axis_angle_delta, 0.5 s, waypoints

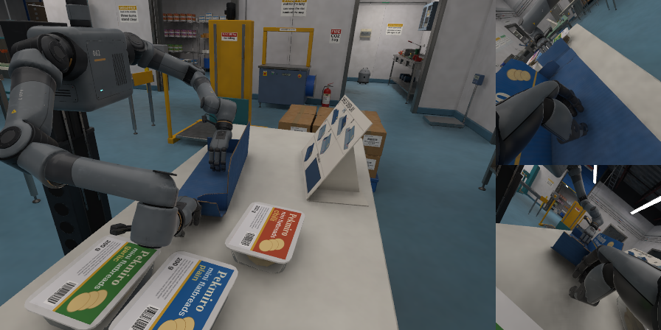R 485 -374 28, 0 41 -91, 0 91 41, 16, tips 17 31 124, 25 63 124, 6 63 125, -14 63 120. L 480 25 19, 1 0 -100, 0 100 0, 22, tips 17 -28 123, 25 -66 124, 6 -67 124, -14 -68 121. Base. Camera 716 -943 476, -11 90 -42, 99 13 3

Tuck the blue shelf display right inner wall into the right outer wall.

right position: 0.2 4.4 2.5; rotation: 1.00 -0.03 0.00 9.8; gripper: 2.7; thumb: 0.0 -0.5 0.0; index: 0.0 0.5 0.0; middle: 0.0 0.8 0.0; ring: 0.0 0.5 0.1
left position: -0.1 0.1 -1.0; rotation: -0.15 0.98 -0.09 0.3; gripper: 2.0; thumb: 0.0 -0.2 0.0; index: 0.0 0.0 0.1; middle: 0.0 0.0 0.0; ring: 0.0 0.1 0.1
base: 0.0 0.0 0.0
